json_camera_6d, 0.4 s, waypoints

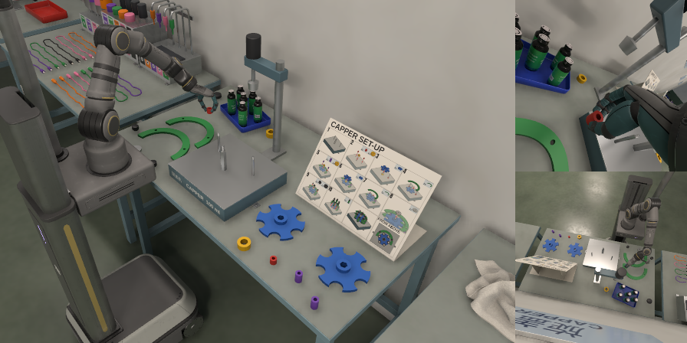R -194 -250 1765, 10 78 62, 98 2 -18, 14, tips 13 26 104, 21 53 105, 5 53 105. Base. Camera 1082, 1 -77 -63
{"arm": {"position": [-0.194, -0.250, 1.765], "rotation": [0.153, -0.629, 0.762, 0.983, 0.021, -0.180], "gripper": 0.014, "thumb": [0.013, 0.026, 0.104], "index": [0.021, 0.053, 0.105], "middle": [0.005, 0.053, 0.105]}, "base": [0.000, 0.000, 0.000]}

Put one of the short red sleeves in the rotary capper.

{"arm": {"position": [-0.143, -0.167, 1.638], "rotation": [0.604, -0.501, 0.620, 0.794, 0.307, -0.525], "gripper": 0.000, "thumb": [0.015, 0.043, 0.098], "index": [0.019, 0.044, 0.102], "middle": [0.005, 0.045, 0.102]}, "base": [0.000, 0.000, 0.000]}
